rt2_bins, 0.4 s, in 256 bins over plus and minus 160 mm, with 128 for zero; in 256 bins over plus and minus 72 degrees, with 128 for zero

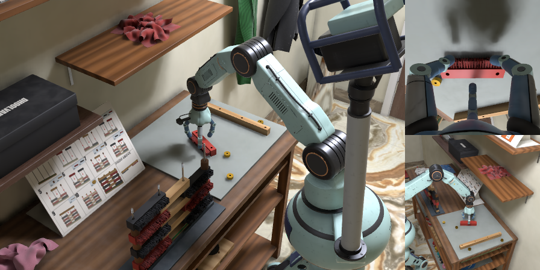R 423 -367 61, 1 0 -100, 17 -99 0, 74, tips 0 -46 147, 39 23 147, -39 23 147. Base. Camera 183 1177 1289, 12 -78 -61, -99 -14 -1

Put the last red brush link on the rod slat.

0 127 127 108 128 128 129 122 128 128 128 128 128 128 128 128 128 128 128 128
